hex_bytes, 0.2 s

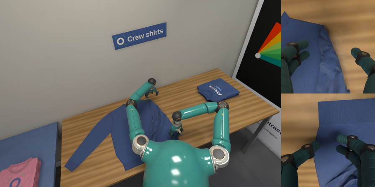R 157 1104 691, -1 100 0, -94 -1 -34, 29, tips 0 -23 145, 12 23 147, -12 23 147. L -12 1073 1141, -6 96 28, 99 2 16, 79, tips 0 53 146, 12 -44 147, -12 -44 147. Base. Camera 1185, -8 67 74, 99 11 0

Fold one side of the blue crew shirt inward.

8007FE82C800800800C098008008008008008008008008007F880884281C8087EF8468007BB80080085F80080085F800800800800
